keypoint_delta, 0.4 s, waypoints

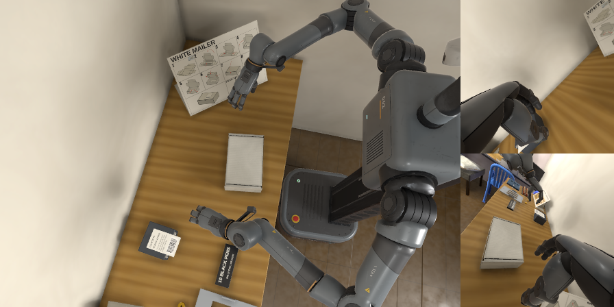R 55 1064 603, 0 100 0, -63 0 -78, 76, tips 17 2 124, 28 93 125, 6 96 125, -17 95 121. L -95 1113 148, -28 95 11, 87 30 -40, 35, tips 17 -21 124, 26 -71 125, 6 -73 125, -15 -73 121. Base. Camera 1309, -1 94 33, 100 1 0

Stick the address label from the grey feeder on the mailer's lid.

R500501500503500504498500496t500496500i500501499m500499500r500500500 L472481397452488518466474503t500497500i500501500m500503500r500503500 B500500500
